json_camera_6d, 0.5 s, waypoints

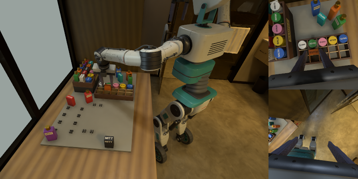R 336 -555 1120, -6 79 61, 83 -29 47, 128. L -182 -39 959, -4 57 82, 100 8 0, 50. Base. Camera 664, 6 -79 -61
{"right": {"position": [0.336, -0.555, 1.120], "rotation": [-0.548, -0.537, 0.641, 0.834, -0.294, 0.467], "gripper": 0.128}, "left": {"position": [-0.182, -0.039, 0.959], "rotation": [0.069, -0.818, 0.571, 0.997, 0.081, -0.004], "gripper": 0.050}, "base": [0.000, 0.000, 0.000]}

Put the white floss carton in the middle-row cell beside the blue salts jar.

{"right": {"position": [0.336, -0.555, 1.120], "rotation": [-0.548, -0.537, 0.641, 0.834, -0.293, 0.468], "gripper": 0.128}, "left": {"position": [-0.202, -0.140, 1.000], "rotation": [-0.040, -0.777, 0.628, 0.997, 0.015, 0.082], "gripper": 0.052}, "base": [0.000, 0.000, 0.000]}
